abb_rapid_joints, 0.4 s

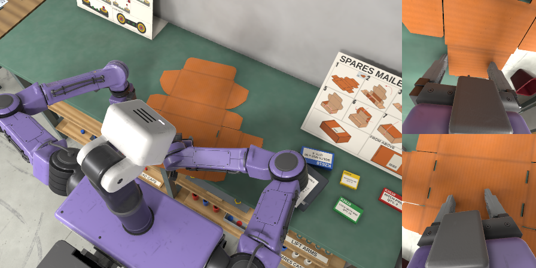R joints 87 1 70 108 -120 -79 114, 401 160 21, 55 36 -75, 54 -84 0, 69. L joints 59 86 108 114 -65 -99 -19, 405 396 16, -6 -2 -100, -97 -22 7, 94. Torso joints 672. Base. Camera -56 -247 1131, 41 28 -87, 52 -85 -3
T_ROB_R: MoveAbsJ [87.5,1.1,70.3,107.8,-120.2,-79.3,114.1], vmax, fine, tool0;
T_ROB_R: g_MoveTo 69.1;
T_ROB_L: MoveAbsJ [58.8,85.5,108.3,114.0,-64.5,-98.5,-18.8], vmax, fine, tool0;
T_ROB_L: g_MoveTo 94.0;
Set_torso [672.1];
Set_base [0.0,0.0,0.0];

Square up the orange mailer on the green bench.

T_ROB_R: MoveAbsJ [87.5,1.0,70.3,107.2,-119.8,-79.1,113.8], vmax, fine, tool0;
T_ROB_R: g_MoveTo 69.2;
T_ROB_L: MoveAbsJ [61.6,83.6,109.4,111.9,-60.2,-104.5,-15.1], vmax, fine, tool0;
